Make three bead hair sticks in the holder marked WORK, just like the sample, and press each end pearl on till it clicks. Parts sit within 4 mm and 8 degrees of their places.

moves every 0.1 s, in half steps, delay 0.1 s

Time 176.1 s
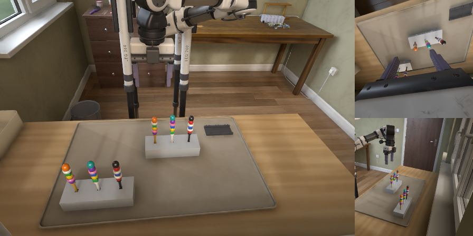C539 R484581383499600500599501512080e551533441

hold
hold
hold
hold
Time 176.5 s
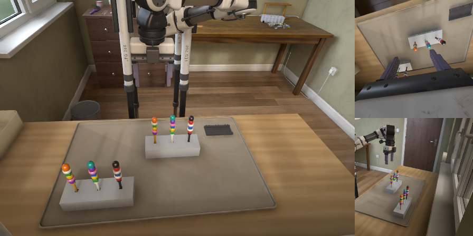C539 R484581383499600500599501512080e551533441

hold
hold
hold
hold
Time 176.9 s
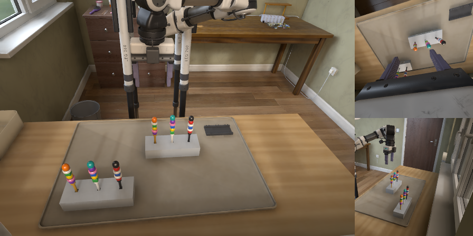C539 R484581383499600500599501512080e551533441

done
